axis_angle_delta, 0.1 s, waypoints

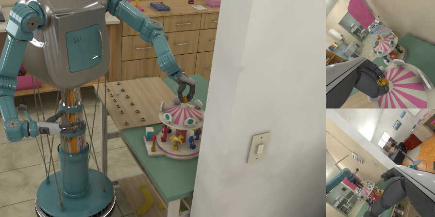R 347 -286 242, 6 100 6, 100 -5 -2, 96, tips 15 -12 123, 21 106 124, 4 106 125. L 592 159 252, 0 1 -100, -30 -95 -1, 20, tips 16 -29 124, 22 -63 125, 4 -64 125. Base. Camera 1417 -1162 1084, -50 71 -50, 79 61 7

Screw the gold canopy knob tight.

right position: 0.0 0.0 0.0; rotation: -0.95 0.31 -0.07 0.2; thumb: -0.1 0.0 0.0; index: 0.1 0.1 0.0; middle: 0.0 0.0 0.0
left position: -0.1 0.1 0.0; rotation: -0.05 -0.02 -1.00 9.3; gripper: 0.5; thumb: 0.1 -1.6 -0.5; index: -0.1 1.3 -0.4; middle: 0.1 0.6 -0.2
base: -0.1 0.0 0.0
